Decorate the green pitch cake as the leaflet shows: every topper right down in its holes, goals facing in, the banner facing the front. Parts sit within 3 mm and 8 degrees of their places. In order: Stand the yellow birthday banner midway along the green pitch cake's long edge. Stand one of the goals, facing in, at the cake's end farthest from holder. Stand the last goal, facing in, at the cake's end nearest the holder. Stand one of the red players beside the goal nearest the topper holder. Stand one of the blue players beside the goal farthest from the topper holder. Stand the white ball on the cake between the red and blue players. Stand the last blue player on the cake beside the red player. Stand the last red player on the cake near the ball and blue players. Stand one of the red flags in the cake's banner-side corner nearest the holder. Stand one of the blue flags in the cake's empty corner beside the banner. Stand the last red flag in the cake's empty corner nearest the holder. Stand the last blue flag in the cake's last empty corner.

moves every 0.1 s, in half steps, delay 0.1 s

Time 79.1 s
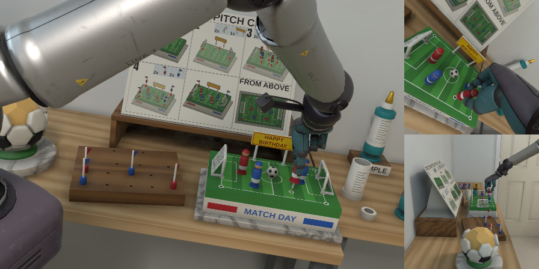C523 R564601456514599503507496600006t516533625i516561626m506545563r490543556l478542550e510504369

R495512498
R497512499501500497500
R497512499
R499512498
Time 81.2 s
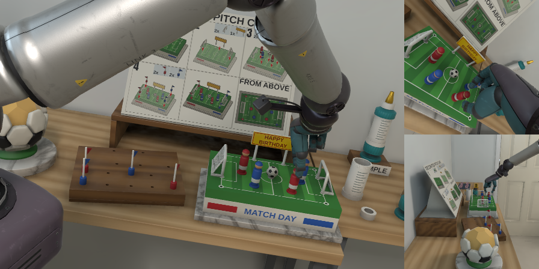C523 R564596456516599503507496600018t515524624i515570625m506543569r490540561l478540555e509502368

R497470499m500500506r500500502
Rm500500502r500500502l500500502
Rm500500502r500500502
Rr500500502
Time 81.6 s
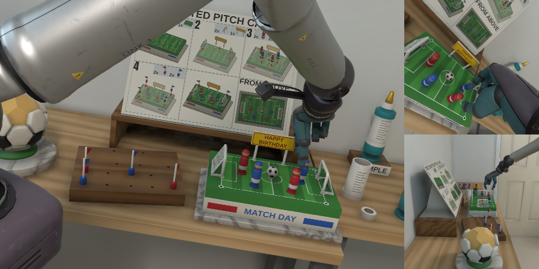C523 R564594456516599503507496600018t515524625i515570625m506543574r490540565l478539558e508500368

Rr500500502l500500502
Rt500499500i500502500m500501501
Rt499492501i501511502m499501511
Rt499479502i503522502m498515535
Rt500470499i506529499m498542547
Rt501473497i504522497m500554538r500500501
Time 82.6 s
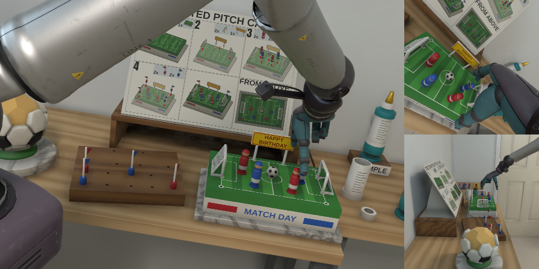C523 R564594456516599503507496600096t515488623i523606624m506603625r490540566l478539559e508500368

hold
hold
R482488501501508502500t500517501i500488501m500488500
R463482503502520503500
R431482507503536505500t500515501i500487500m500488500
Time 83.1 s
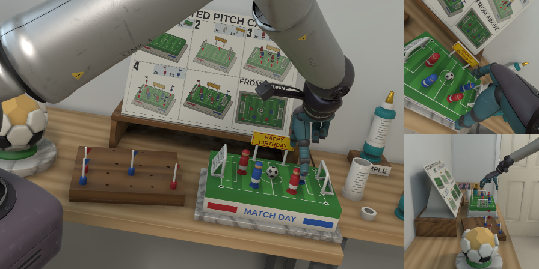C523 R562593456515599503511495599081t515501624i524596626m506597625r490540566l478539559e506498368

R405490510504550507500t500513500i500489500m500488500
R389500515505560509500t500514500i500488500m500488500
R385506512505564509500t500513500i500488500m500488500
R396510511504560507500t500511500i500488500m500488500
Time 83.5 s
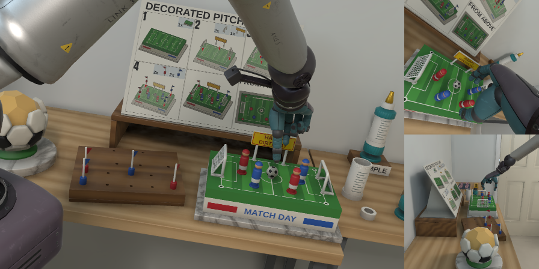C523 R545593458511599501541494591051t515516624i524581625m506583625r490540566l478539559e490485378

R405510508504554507500t500502500i500489500m500488500
R416510506504550507500t500502500i500495500m500495500
R421510506504546507500t500502500i500497500m500495500
R423510507503546505500t500504499m500499499r500500499l501500500
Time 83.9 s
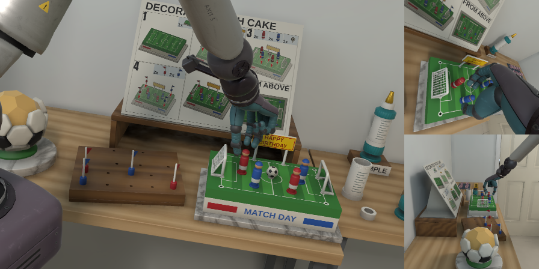C523 R532595459507600501564495577037t515520624i524572625m506573625r490540566l478539559e470479395

R424510508501544506500t500501500m500499500r500500499
R423510509501544506500t500502500i500498500m500499500
R423512509503544505500t500499501i500499500m500500501r500500501
R420518509503548505500t500501500m500499500e334552580
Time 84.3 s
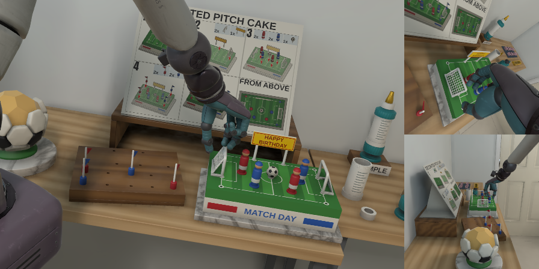C523 R517597461503600501584497555033t515523624i524570625m506571625r490540566l479539559e445481410

R415532509503554505500t500499500e325578581
R420544509504554507500t500500499e335594573
R439552507503546505500e371596564
R464548505502534503500e418578546
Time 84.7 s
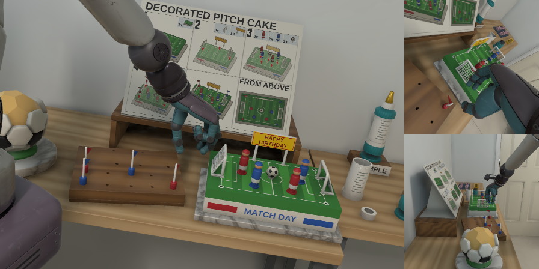C523 R505603462500600503595499531033t515523624i524570625m506571625r490540566l479539559e418494422

R485532502e460546527
R496516498501508502500t500500501e485522513
Re496506505
hold
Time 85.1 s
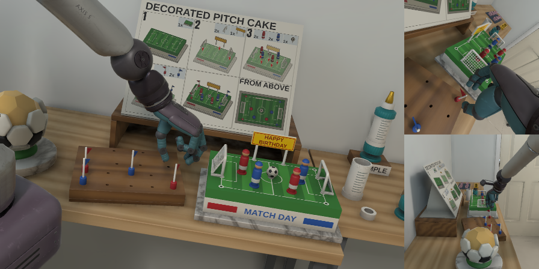C523 R502608463499600503598500520033t515523624i524570625m506571625r490540567l479539559e413500425

hold
R502528499t500505500i500496500m500497500
R502554499t500506500i500495500m500495500
R502574499t500506500i500495500
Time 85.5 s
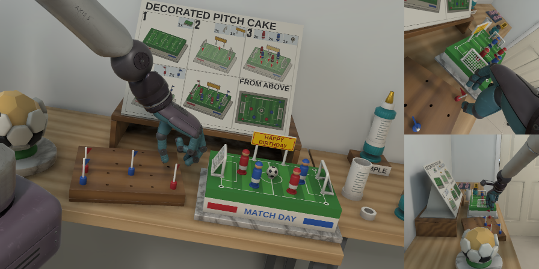C523 R502610463499600503598500520029t515525625i524568626m506569625r490540567l479539559e415502427

R501572497t500505500i500494500m500495500
R501554497t500505500i500494500m500495500
R501534497t500505500i500494500m500495500
R499516498t500505500i500494500m500495500
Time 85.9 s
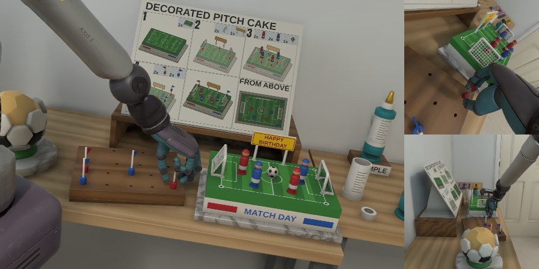C523 R502622463499600503598500520014t515532625i524560626m506562625r490540567l479539559e418507431

R502506499t500505500i500494500m500495500
Rt500506500i500494500m500495500
Rt500501500i500498500m500495500
R501500497t500505498i499497499m500499499r500500499
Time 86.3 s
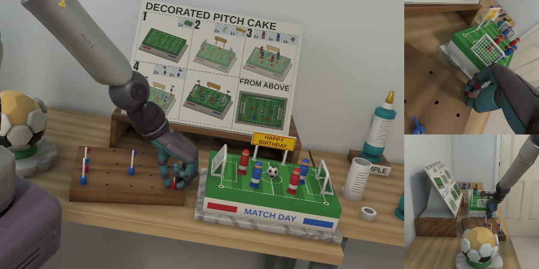C523 R502623463499600503598500520007t515535625i524556626m506558626r490540567l479539559e419507432

Rt501508497i499497498m500498498r500500497l500500498
Rt501508498m500499499
Rt501506498m500498499r500500497l500500497
Rr500500497
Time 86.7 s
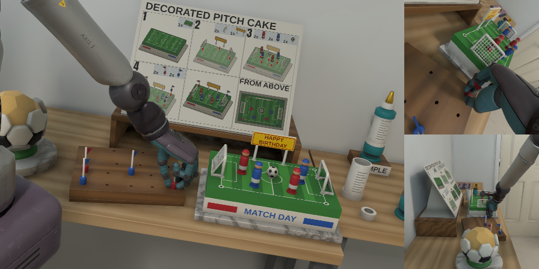C523 R502623463499600503598500520006t515536625i524556626m506559625r490540564l479539557e419507432

Rr500500497l500500498
hold
Rr500501498l500501498
R502500496
R505500497t501506498
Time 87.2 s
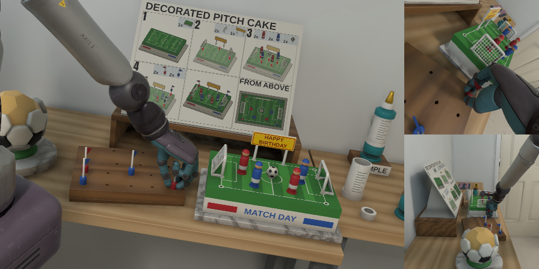C523 R502623463499600503598500520006t515536624i524556626m506558625r490541560l479540554e419507432

hold
hold
hold
R501476497
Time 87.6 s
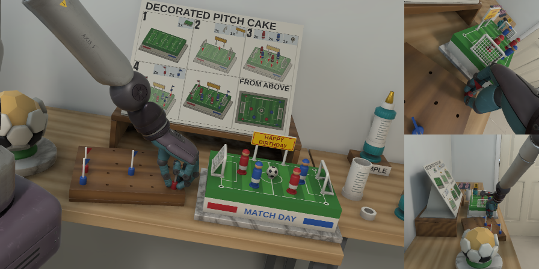C523 R502623463499600503598500520006t515535624i524556625m506558625r490541560l479540554e419507432

R501452497502498499500
R502428499502484499500
R505422502502466499500
R513430506500448500500
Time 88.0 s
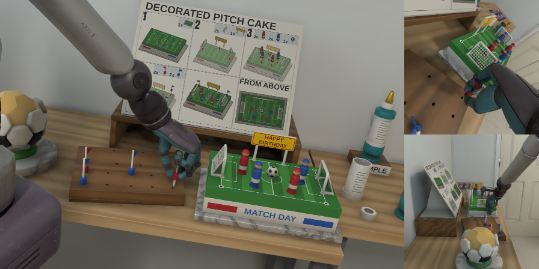C523 R502614463499600504596500527006t515536624i524556625m506558625r490541560l479540554e421498426

R520440511502438499500
R525452520502434499500
R529458527503434498500
R531466531503436498500
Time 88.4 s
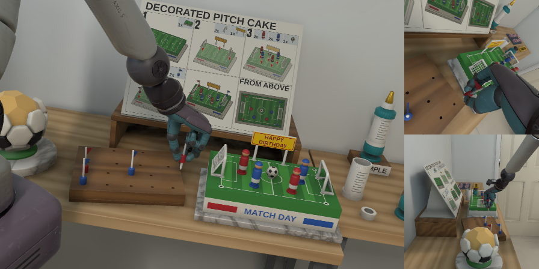C523 R506605466498600503580500559006t515536624i524556625m506558625r490541560l479540554e447483412

R534474531503440498500
R535480533503442498500
R536486535503440498500
R539492536503436501500
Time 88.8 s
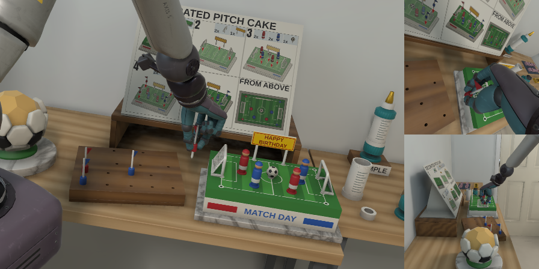C523 R511602472499600503555498583006t515536624i524556625m506558625r490541560l479540554e472481398

R542494538503434501500
R545494539504432500500
R544494542504430500500
R544494542504428500500
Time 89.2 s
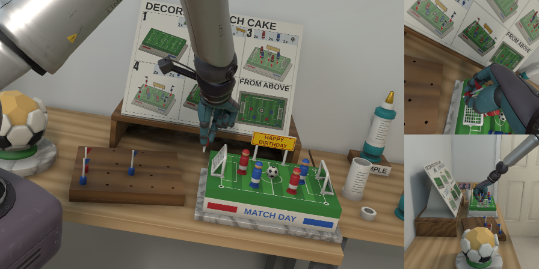C523 R519601480498600504514496599006t515536624i524556625m506558625r490541560l479540554e498493384

R544494542503428501500
R545496539503428501500
R541504536503430501500
R538514534504432500500m500497498r499501499
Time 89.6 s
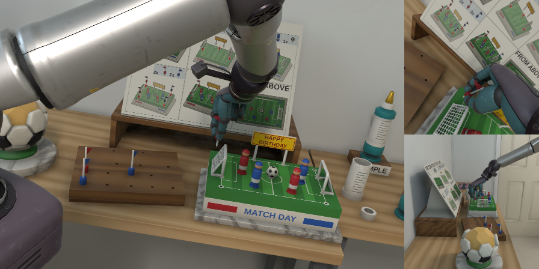C523 R526600486497600504478496597006t515536624i524556625m506558625r490541560l479540554e514514380

R525528525503444498500
R514536513502460499500
R504528502500478500500
R498514501500490500500
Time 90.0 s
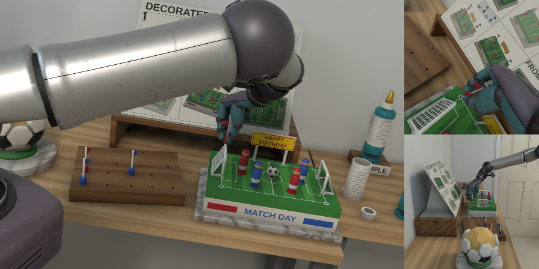C523 R530605489496600504452494588006t515536624i524556625m506558624r490542559l478540554e518528385

hold
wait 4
R497498499
R496498500
hold
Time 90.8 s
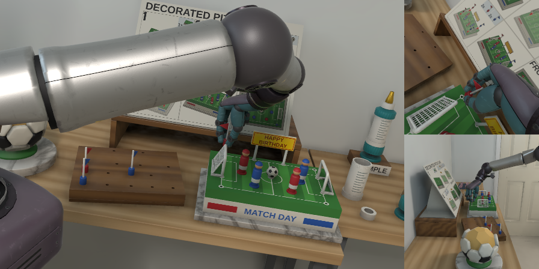C523 R529606489496600504452495587006t515536624i524556625m506558624r490542559l478540554e518529386

hold
hold
hold
R497500499496502500500
R497502502492506502500
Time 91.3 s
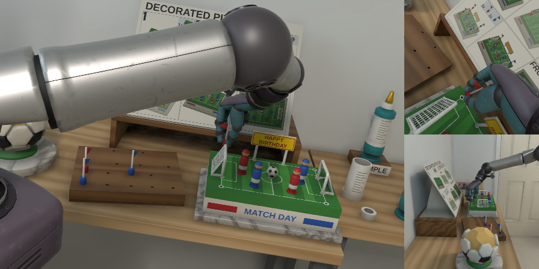C523 R529606489496600504452495587006t515536624i524556625m506558624r490542559l478540554e518529386

R497506502
R498510501
R499514498
R499514498
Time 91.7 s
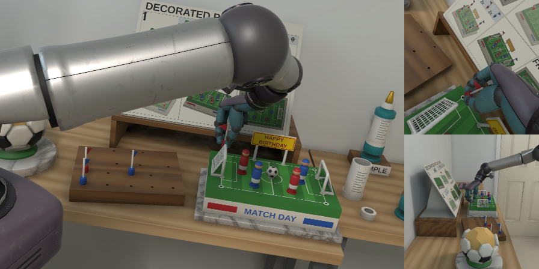C523 R529607490495600500454497589006t515536624i524556625m506558624r490542559l478540554e517529388

R497514499
R497512499
R497512499
R498512497
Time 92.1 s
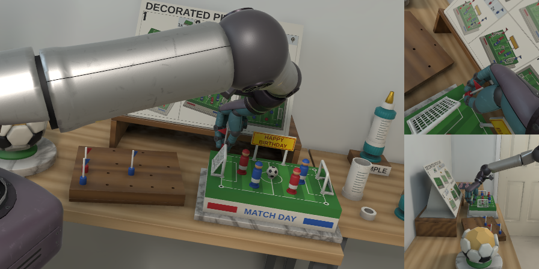C523 R529610490495600501454497589006t515536624i524556625m506558624r490542559l478540554e517531389

R498514497
R499514498
hold
hold
